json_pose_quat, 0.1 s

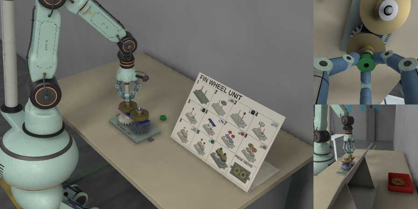R 295 -93 989, -1 1 -100, -99 15 1, 24, tips 0 -19 146, 18 10 146, -17 10 147. Base. Camera -530 -1317 1883, 53 66 -54, 78 -62 1
{"arm": {"position": [0.295, -0.093, 0.989], "rotation": [0.000, -0.654, 0.757, 0.004], "gripper": 0.024, "thumb": [0.000, -0.019, 0.146], "index": [0.018, 0.010, 0.146], "middle": [-0.017, 0.010, 0.147]}, "base": [0.000, 0.000, 0.000]}

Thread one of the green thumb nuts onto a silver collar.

{"arm": {"position": [0.295, -0.092, 0.989], "rotation": [0.000, -0.667, 0.745, 0.004], "gripper": 0.010, "thumb": [0.000, -0.018, 0.146], "index": [0.017, 0.010, 0.146], "middle": [-0.016, 0.010, 0.147]}}
